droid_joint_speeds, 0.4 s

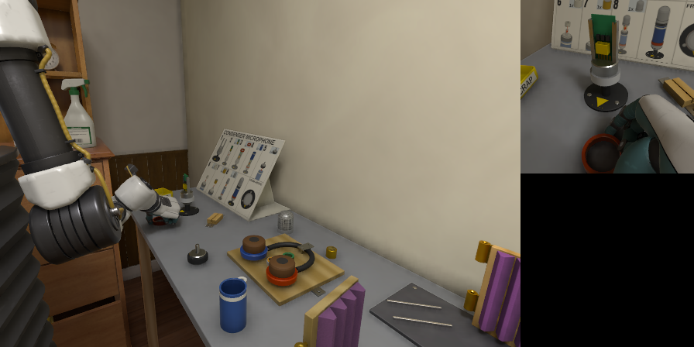R joints -14 15 92 -25 -39 105, 416 -372 14, 56 21 -80, 35 -94 0, 32, tips 15 14 124, 15 78 125, 7 44 74, -10 41 66, -21 40 59. Torso joints 442. Base. Camera -495 -395 402, 91 -32 -26, -33 -95 2

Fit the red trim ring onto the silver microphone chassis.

[-0.02, 0.01, 0.06, 0.03, -0.04, -0.02, 0.84, 0.000, 0.027, -0.002, 0.003, -0.023, -0.002, 0.000, 0.000, -0.007, 0.000, 0.000, -0.005, 0.001, 0.000, -0.004, 0.000, 0.000, 0.000, 0.000]
